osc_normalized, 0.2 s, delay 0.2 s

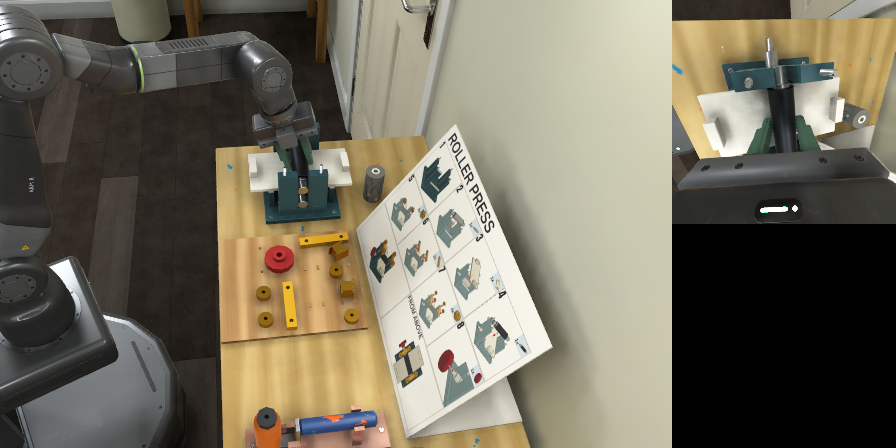R 617 -93 91, 24 -11 -97, 89 -39 26, 34. Base. Camera 198 -833 937, 37 52 -77, 85 -52 5

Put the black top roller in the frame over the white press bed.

[0.000, 0.000, 0.000, 0.000, 0.000, 0.000, 0.12, 0.000, 0.000, 0.000]
